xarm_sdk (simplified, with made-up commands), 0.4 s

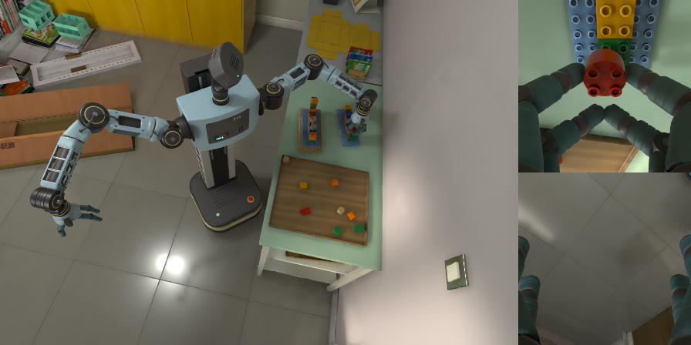R 215 -670 229, 0 0 -100, 0 100 0, 112, tips 19 -66 131, 19 66 131, -19 66 131, -19 -66 131. L 272 644 92, 11 -6 -99, 47 88 0, 26, tips 19 21 131, 19 -21 131, -19 -7 127, -19 7 127. Base. Camera 844 -306 1358, -40 27 -88, 47 88 5
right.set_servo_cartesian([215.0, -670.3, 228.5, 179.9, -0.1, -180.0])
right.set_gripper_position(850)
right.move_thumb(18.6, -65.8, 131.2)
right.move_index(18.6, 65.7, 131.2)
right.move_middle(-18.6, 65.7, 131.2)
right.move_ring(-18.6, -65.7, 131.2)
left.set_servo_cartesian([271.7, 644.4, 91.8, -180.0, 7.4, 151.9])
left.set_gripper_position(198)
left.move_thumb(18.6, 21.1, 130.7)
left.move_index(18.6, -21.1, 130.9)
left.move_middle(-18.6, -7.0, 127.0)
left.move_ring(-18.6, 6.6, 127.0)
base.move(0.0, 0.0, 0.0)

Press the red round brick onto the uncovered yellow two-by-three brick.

right.set_servo_cartesian([215.0, -670.3, 228.8, 180.0, -0.1, -180.0])
left.set_servo_cartesian([250.4, 668.6, 79.4, -180.3, 7.1, 152.7])
left.set_gripper_position(80)
left.move_thumb(18.6, 11.0, 127.8)
left.move_index(18.6, -4.0, 124.9)
left.move_middle(-18.6, -5.5, 126.0)
left.move_ring(-18.6, 5.1, 126.1)
base.move(-0.2, 0.1, 0.0)
